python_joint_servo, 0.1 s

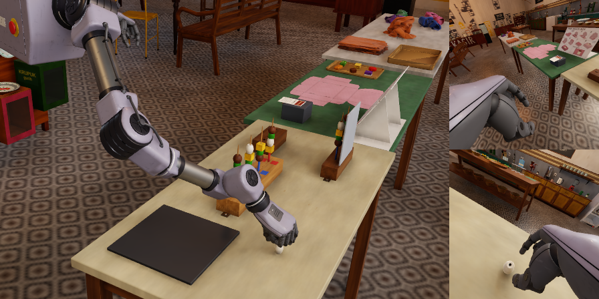R joints -25 49 78 12 -31 89, 324 -663 57, 20 13 -97, 45 -89 -3, 24, tips 15 19 125, 23 74 126, 5 43 74, -11 40 66, -27 38 60. L joints 18 40 108 46 -82 35, 549 400 333, 4 -37 -93, -97 -23 6, 18, tips 15 -24 124, 22 -69 126, 5 -44 74, -11 -40 66, -27 -38 59. Torso joints 590. Base. Camera -579 -1373 857, 62 65 -43, 74 -67 6
right.servo_j([-0.440, 0.847, 1.360, 0.216, -0.549, 1.546])
right.gripper.move(0.024)
right.move_thumb(0.015, 0.019, 0.125)
right.move_index(0.023, 0.074, 0.126)
right.move_middle(0.005, 0.043, 0.074)
right.move_ring(-0.011, 0.040, 0.066)
right.move_little(-0.027, 0.038, 0.060)
left.servo_j([0.316, 0.699, 1.889, 0.810, -1.435, 0.613])
left.gripper.move(0.018)
left.move_thumb(0.015, -0.024, 0.124)
left.move_index(0.022, -0.069, 0.126)
left.move_middle(0.005, -0.044, 0.074)
left.move_ring(-0.011, -0.040, 0.066)
left.move_little(-0.027, -0.038, 0.059)
torso.move(0.590)
base.move(0.000, 0.000, 0.000)

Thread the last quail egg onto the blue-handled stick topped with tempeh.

right.servo_j([-0.367, 0.779, 1.296, 0.200, -0.543, 1.474])
right.gripper.move(0.025)
right.move_thumb(0.015, 0.020, 0.125)
right.move_index(0.023, 0.072, 0.126)
right.move_ring(-0.012, 0.041, 0.065)
right.move_little(-0.027, 0.037, 0.060)
left.servo_j([0.318, 0.701, 1.886, 0.811, -1.435, 0.612])
left.move_thumb(0.015, -0.023, 0.124)
